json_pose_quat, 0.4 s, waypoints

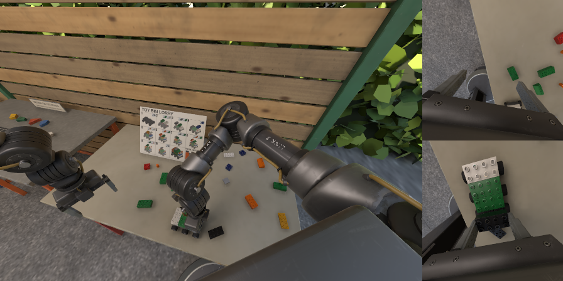R 319 -39 78, 1 0 -100, 82 -57 0, 62. L 473 295 190, 0 0 -100, 52 -85 0, 110. Base. Camera 128 -27 710, 68 -24 -70, -33 -94 0
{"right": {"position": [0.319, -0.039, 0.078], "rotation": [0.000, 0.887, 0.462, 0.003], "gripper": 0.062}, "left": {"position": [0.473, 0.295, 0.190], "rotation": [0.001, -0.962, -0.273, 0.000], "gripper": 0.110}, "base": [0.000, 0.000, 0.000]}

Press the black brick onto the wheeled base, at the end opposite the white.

{"right": {"position": [0.320, -0.040, 0.065], "rotation": [0.001, 0.887, 0.462, 0.003], "gripper": 0.051}}
